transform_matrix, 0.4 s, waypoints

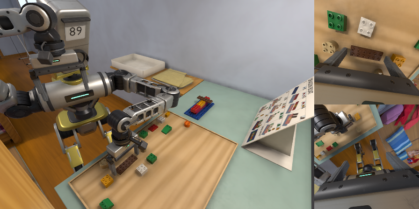R 271 -45 319, 0 0 -100, 0 -100 0, 110. L 407 68 30, 0 0 -100, 30 -95 0, 110. Base. Camera 793 -50 563, -69 47 -56, 56 83 1
right matrix: 1.000 0.000 0.000 0.271 0.000 -1.000 0.000 -0.045 0.000 0.000 -1.000 0.319; gripper: 0.110
left matrix: 0.953 0.303 0.001 0.407 0.303 -0.953 0.001 0.068 0.002 -0.001 -1.000 0.030; gripper: 0.110
base: 0.000 0.000 0.000

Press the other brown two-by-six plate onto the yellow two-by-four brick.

left matrix: 0.953 0.303 0.003 0.407 0.303 -0.953 0.002 0.069 0.003 -0.001 -1.000 0.022
